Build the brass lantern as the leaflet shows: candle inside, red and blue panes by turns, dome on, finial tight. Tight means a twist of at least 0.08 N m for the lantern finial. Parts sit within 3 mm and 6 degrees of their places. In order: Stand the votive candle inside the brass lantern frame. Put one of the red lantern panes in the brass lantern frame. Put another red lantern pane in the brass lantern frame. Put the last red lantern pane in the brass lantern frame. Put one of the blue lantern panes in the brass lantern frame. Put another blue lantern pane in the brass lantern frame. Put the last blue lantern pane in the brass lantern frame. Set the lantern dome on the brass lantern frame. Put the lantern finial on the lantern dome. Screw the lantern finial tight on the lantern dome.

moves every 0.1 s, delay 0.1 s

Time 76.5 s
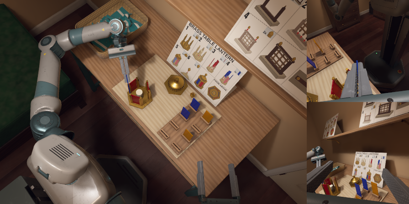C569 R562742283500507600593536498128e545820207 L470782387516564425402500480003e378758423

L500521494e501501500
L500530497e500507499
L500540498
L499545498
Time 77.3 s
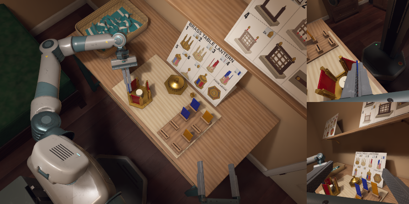C569 R562742283500507600593536498128e545820207 L470806386515567427402500480003e376765421

L500512498
hold
hold
hold
L500499499
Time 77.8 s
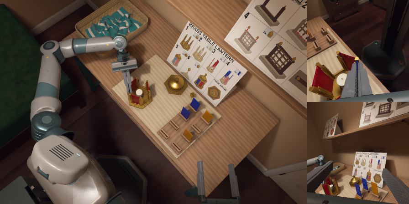C569 R562742283500507600593536498128e545820207 L470809386515567427402500480003e377767421

hold
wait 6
L499499499500500500523
hold
hold
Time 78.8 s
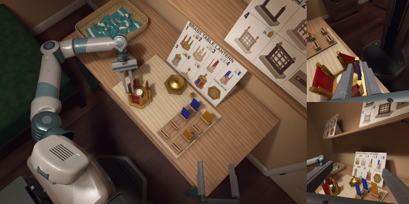C569 R562742283500507600593536498128e545820207 L470809386515567427402500480026e377767421

L499494499
L500486499
L506478494500499500500
L515475486500497500500
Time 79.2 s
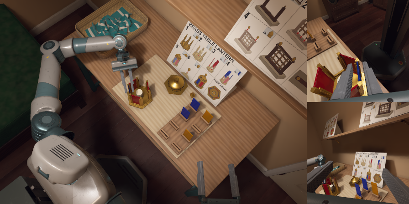C569 R562742283500507600593536498128e545820207 L471806385515567427402500480026e377766421

L528477474500495500500
L540483465500491499500
L551488461500489499500
L558491462499486499500e537504502
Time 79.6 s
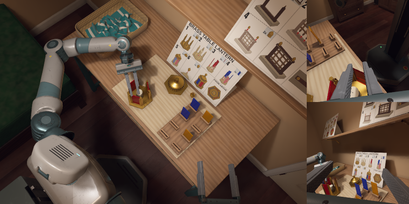C569 R562742283500507600593536497128e545820207 L483799375521567429404500471026e384766422

L563493468499485499500
L566495474499484499500
L569496479499484499500
L571497483499484499500
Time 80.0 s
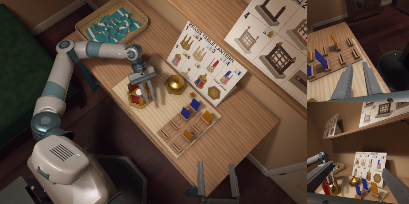C569 R562742283500507600593536497128e546820207 L505797365533566433411500455026e400767422

L571498486499484499500
L570498489500484499500
L566498491500486499500
L559499493500488499500
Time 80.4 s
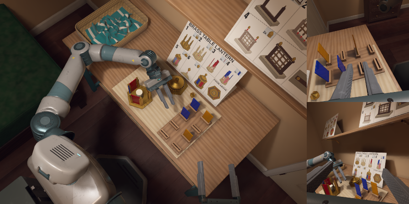C569 R562742283500507600593536497128e546820207 L532797360546565440421499439026e417768419

L549499495500490499500e536496491
L538500497500492499500
L525500498
hold
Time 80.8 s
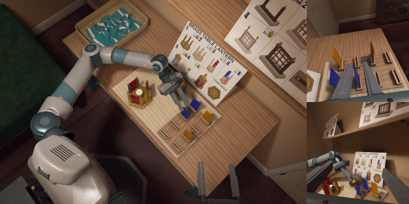C569 R562742283500507600593536497128e545820207 L545797359550565443426499433026e429766416

hold
hold
hold
hold
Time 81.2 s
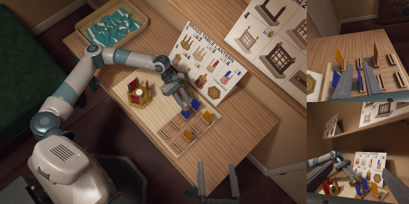C569 R562742283500507600593536498128e545820207 L546797359551565444426500433026e429766416

L499499500
L498499501
hold
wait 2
L499500499
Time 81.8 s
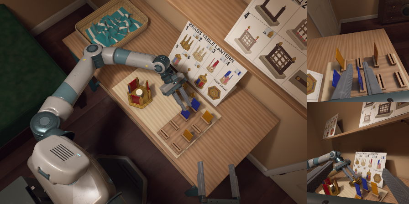C569 R562742283500507600593536498128e545820207 L546797359551565444426500433026e429766416

L501507497
L503515495
L504524494
L504528495
L502528497
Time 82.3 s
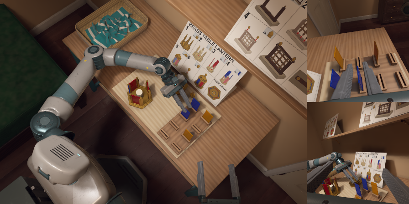C569 R562742283500507600593536498128e545820207 L547804358551565444426500433026e430770415

L500522498
L499513499
hold
hold
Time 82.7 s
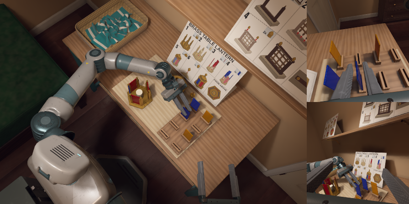C569 R562742283500507600593536498128e545820207 L547810357551565444426500433026e430774414

L499499500
hold
L499499500500500500474
hold
hold
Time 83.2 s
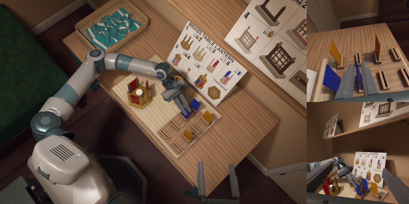C569 R562742283500507600593536498128e545820207 L547810357551565444426500433003e430774414

hold
L499497500
L499490500
L497481501
L491470503500499499500
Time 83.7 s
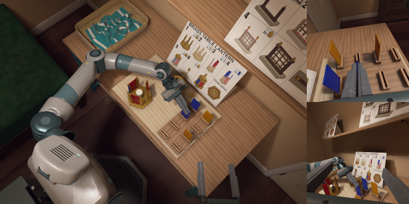C569 R562742283500507600593536498128e545820207 L547808357551565444426499433003e430773414

L482464506500497499500
L468463511500495499500
L456463516499492498500
L447465519498490498500
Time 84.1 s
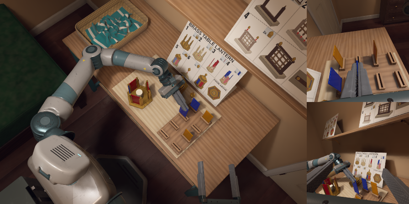C569 R562742283500507600593536498128e545820207 L541798360554565446429500430003e421766419

L444465520497489498500
L444465521497488498500
L444466523497488497500e431481507
L445468527497487497500e428481503
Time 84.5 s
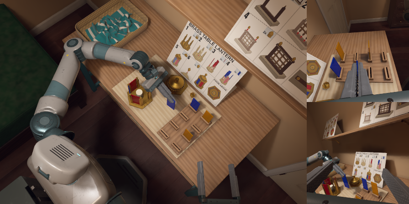C569 R562742283500507600593536498128e545820207 L522786367563562453440500420003e397761423

L446471532497487497500e427482498
L448476539498487497500e428485493
L451481545498487497500e429486489
L456488550499488497500e435488486
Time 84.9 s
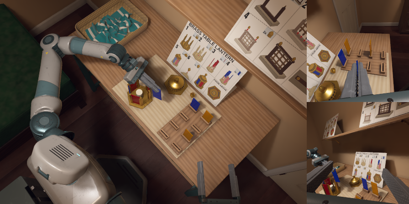C569 R562742283500507600593536498128e545820207 L502776381573557463455500411003e371755422

L461493552498489497500e443490484
L468497549499491497500
L473501543499492498500
L481506532500494499500
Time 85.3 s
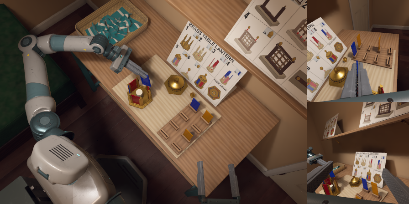C569 R562742283500507600593536498128e545820207 L491774396579554470465500406003e353751416

L487509521
L493508511
hold
hold
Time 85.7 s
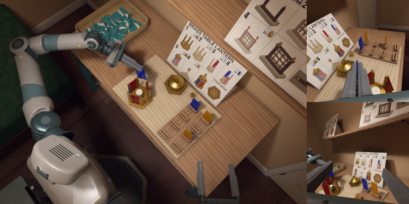C569 R562742283500507600593536498128e545820207 L487777404580554474469500405003e349751415

hold
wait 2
L500499498
L501498497
hold
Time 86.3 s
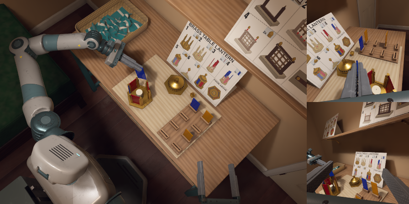C569 R562742283500507600593536498128e545820207 L487777404580554474469500405003e349751415

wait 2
L499499499
hold
L499502500
L499507500500499499500
L498509500
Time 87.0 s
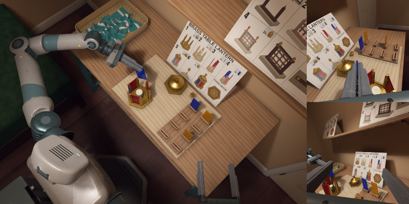C569 R562742283500507600593536498128e545820207 L487778404580554474469500405003e349751415

L496507500
L498505499501500503500
L504506497503500509500
L509508496504500512500
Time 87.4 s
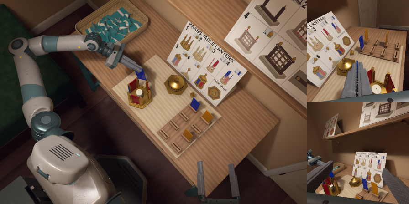C569 R561742283500507600593536498128e545820207 L487780404580555474469500405003e350752415

L509510497503500511500
L506516498502500506500
L502524498
L500535498
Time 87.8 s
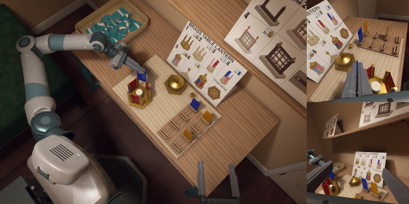C569 R562742283500507600593536498128e545820207 L490785403573565476469500405003e356753417

L500543499
L500546499
L500543499e502510499
L500535499e501509499
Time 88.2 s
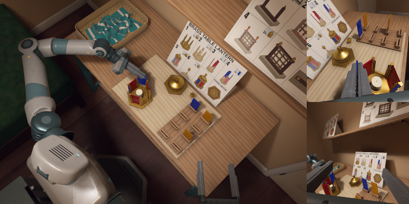C569 R561742283500507600593536498128e545820207 L490800403573565476469500405003e356758417

L500527499
L499517499
hold
hold
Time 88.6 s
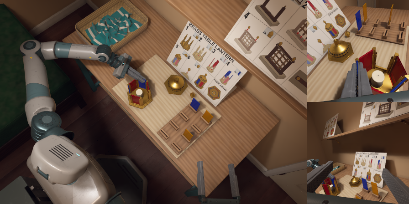C569 R562742283500507600593536498128e545820207 L490809403573565476469500405003e356760416

L500500499
hold
hold
L500500499500500500523
hold
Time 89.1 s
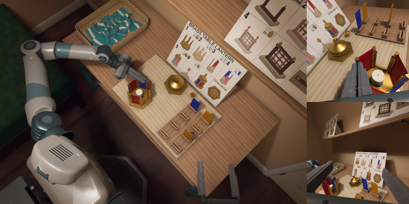C569 R562742283500507600593536498128e545820207 L490809403572565477469500405015e356760416

hold
hold
L499494499
L499487499
L503479496
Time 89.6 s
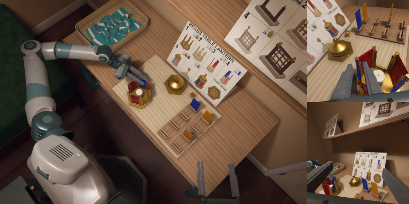C569 R562742283500507600593536498128e545820207 L490809403572565477469500405026e356760416

L509474490500501501500
L519476480501504502500
L529480470502507503500
L538485462503509505500
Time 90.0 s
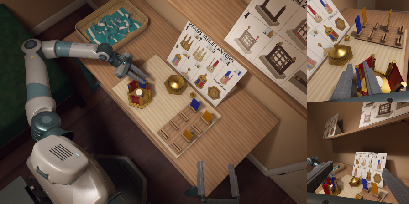C569 R561742283500507600593536497128e545820207 L495800397570566475466500406026e363759419

L544488460504510506500e569502515
L548490463505511507500e576499513
L551492467505513507500e581495509
L554494472505513507500e585496503
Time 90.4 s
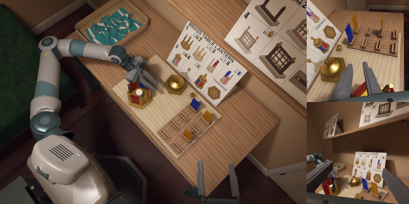C569 R562742283500507600593536497128e545820207 L509797386563572470456502410026e388759423

L556496476505513508500e585494498
L557497480505513507500
L558498482505513507500
L557498485505513507500
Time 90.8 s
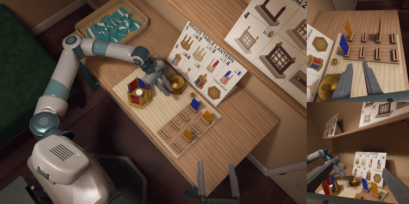C569 R562742283500507600593536497128e545820207 L529796378550579465441501419026e417757421

L557499487505512507500
L553499490505510506500
L547500491504508504500
L538500493503506503500
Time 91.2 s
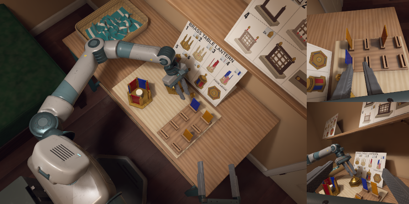C569 R562742283500507600593536497128e545820207 L548796374538585463430500428026e442753413

L530499495502504502500
L520499498502503501500
L511499499
L503499500
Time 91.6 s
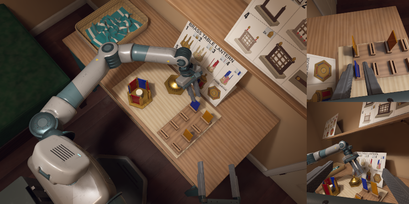C569 R562742283500507600593536497128e545820207 L559796372533587462426499433026e453751407

hold
hold
hold
hold
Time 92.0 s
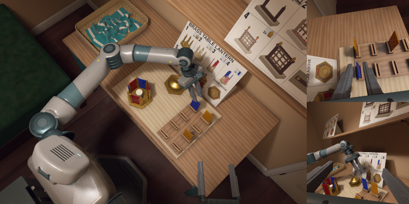C569 R562742283500507600593536498128e545820207 L559796372534587463426500433026e453751407

hold
L498499502
hold
hold
hold
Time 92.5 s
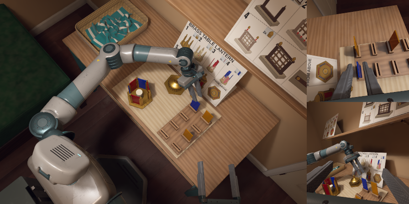C569 R562742283500507600593536498128e545820207 L559796372534587463426500433026e453751407

L498499500
hold
L498500500
L499506499
L500513497
L501522496
L501528495
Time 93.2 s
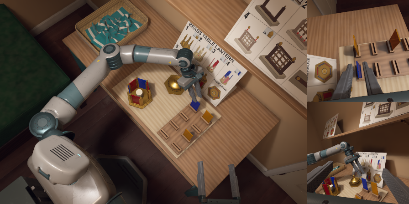C569 R562742283500507600593536498128e545820207 L560800372534587463426500433026e453753407

L501530496
L500529498
L499524499
L499519500
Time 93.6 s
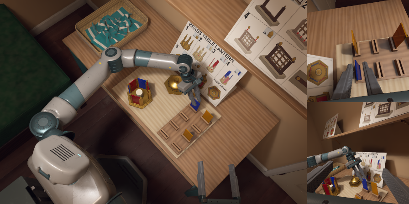C569 R562742283500507600593536498128e545820207 L560811371533587463426500433026e453759406

L498511500
L498505500
hold
hold
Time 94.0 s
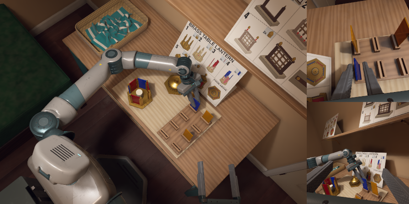C569 R562742283500507600593536498128e545820207 L560814371534587463426500433026e453761405

L499499500500500500474
hold
hold
hold
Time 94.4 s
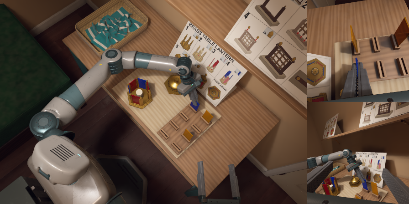C569 R562742283500507600593536498128e545820207 L560814371533587463426499433003e453761405

L499497500
L499490500
L498481500
L492472501501498500500
L485468502501494500500
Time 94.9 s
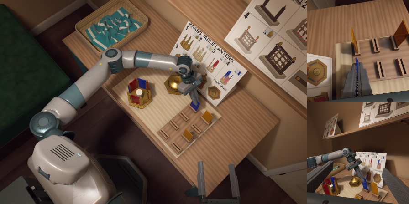C569 R562742283500507600593536498128e545820207 L559808371534587464427500432003e453758406

L476471504501488500500
L469477506500482501500
L464483507501479501500
L464484508501477502500
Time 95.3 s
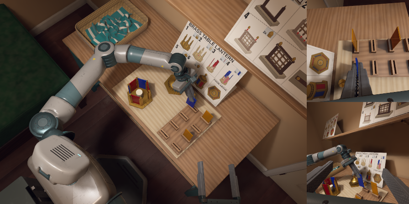C569 R562742283500507600593536498128e545820207 L551801373539587471440500420003e442753413

L466485508501477502500
L467486507500477502500
L468486507500477502500
L468486507500477502500e478484509
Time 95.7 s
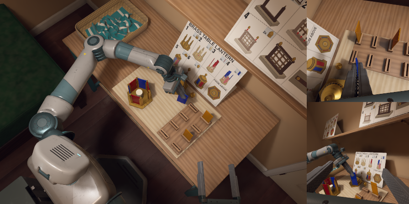C569 R562742283500507600593536498128e545820207 L540796375544588484465500406003e432749418

L468487507500477502500
L469487507500477503500
L469488506500477503500
L469487507500477503500
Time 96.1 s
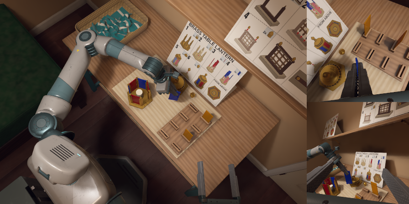C569 R562742283500507600593536498128e545820207 L528791378544590498495500400003e425743420

L469487507500476502500
L468487506500476502500
L468487506500477502500
L467487506500477503500
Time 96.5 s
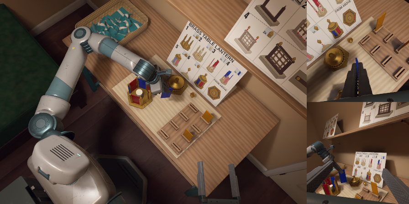C569 R562742283500507600593536498128e545820207 L517787380541591510523500403003e421739421

L466486506499477503500
L465485506499476503500
L463486507499477502500e489484501
L463486506499478502500
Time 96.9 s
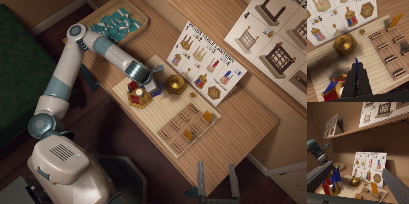C569 R562742283500507600593536498128e545820207 L507783382535592518546500411003e418735422

L464487505499480502500
L468488505499483502500
L475496504499487502500
L483503503500492501500
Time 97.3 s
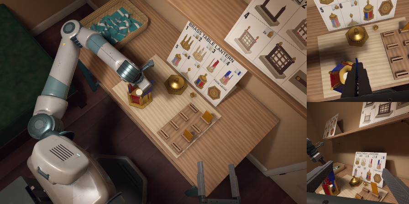C569 R562742283500507600593536498128e545820207 L495779384529593524565500424003e413731423

L490506501
hold
L498500499500499500500
L499499499
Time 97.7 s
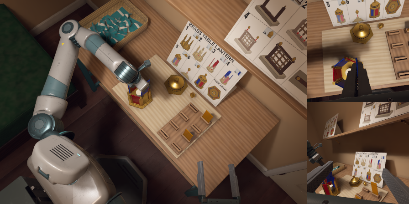C569 R562742283500507600593536498128e545820207 L494781385528593525567500426003e412731423

hold
L499500500
L499504500500501500500
L499508500
L501508501
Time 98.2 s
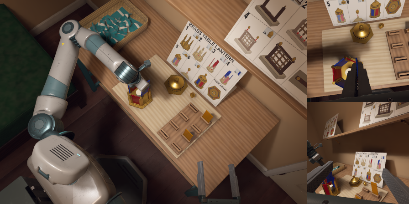C569 R562742283500507600593536498128e545820207 L494782385528593525567500426003e412732423

L502506502500500499500
L499504499504500495500
L494505495508500491500
L493506494509500490500
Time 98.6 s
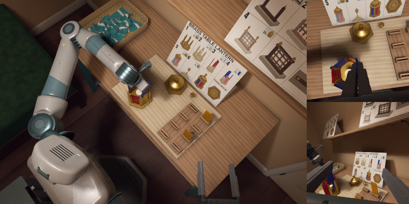C569 R562742283500507600593536498128e545820207 L494784385530592527567500425003e412734423

L494511496506500493500
L497520498503500496500
L498530499e498518501
L499539499
